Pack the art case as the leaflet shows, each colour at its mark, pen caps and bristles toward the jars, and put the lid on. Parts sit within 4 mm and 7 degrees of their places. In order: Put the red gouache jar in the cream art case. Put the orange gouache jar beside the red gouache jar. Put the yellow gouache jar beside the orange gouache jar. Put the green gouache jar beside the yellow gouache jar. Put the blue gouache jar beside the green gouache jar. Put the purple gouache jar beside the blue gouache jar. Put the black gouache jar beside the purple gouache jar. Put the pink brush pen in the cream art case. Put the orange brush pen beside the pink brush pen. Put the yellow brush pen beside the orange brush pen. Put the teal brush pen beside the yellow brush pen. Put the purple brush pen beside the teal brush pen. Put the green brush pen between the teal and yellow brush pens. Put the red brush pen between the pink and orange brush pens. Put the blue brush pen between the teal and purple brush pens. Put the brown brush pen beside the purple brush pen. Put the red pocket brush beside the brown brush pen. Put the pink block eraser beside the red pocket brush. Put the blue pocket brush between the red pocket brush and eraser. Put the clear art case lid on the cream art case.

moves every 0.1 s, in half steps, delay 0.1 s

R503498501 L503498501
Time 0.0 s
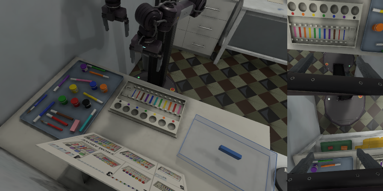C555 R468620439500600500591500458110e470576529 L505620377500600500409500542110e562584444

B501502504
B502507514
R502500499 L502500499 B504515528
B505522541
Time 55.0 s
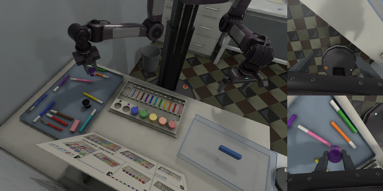C555 R439647391499600500585501553033e516609434 L609646364500600500401500486110e620609450

R585498412499466499500
R589498417500466500500
R591498418500466500500
R591498418499466499500
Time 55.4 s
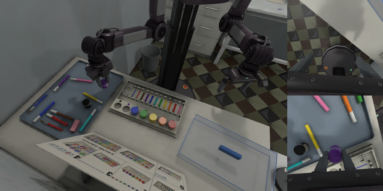C555 R457647371499600500568500573033e519609434 L608646364500600500401500486110e620609451

R589498420499468499500
R577498428499472499500
R564498440499476499500
R545498457497482500500
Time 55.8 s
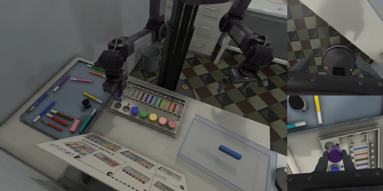C555 R476648353500600501548500588033e519609430 L609646364500600500401500486110e620609451

R527498476499490501500
R513498491500496500500
hold
hold
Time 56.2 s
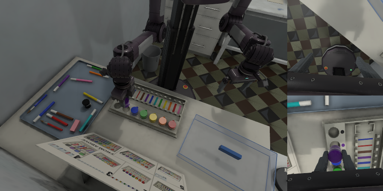C555 R483648346499600500540500592033e518608427 L608646364500600500401500486110e620609451

R501502501
R501508501
R501518501
R500528503
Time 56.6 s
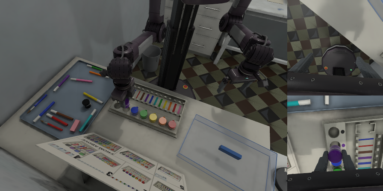C555 R483649346500600500540500592033e518608427 L609646364500600500401500486110e620609451

R500534503
R501536501
R501530501
R503522503
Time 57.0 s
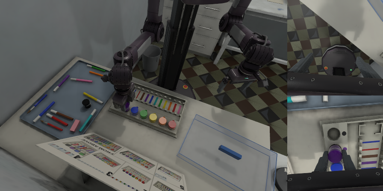C555 R483657346500600500540500592033e516609429 L608646364500600500401500486110e620609451

R503514503
R501506501499500499514
R501500501499500499512
hold
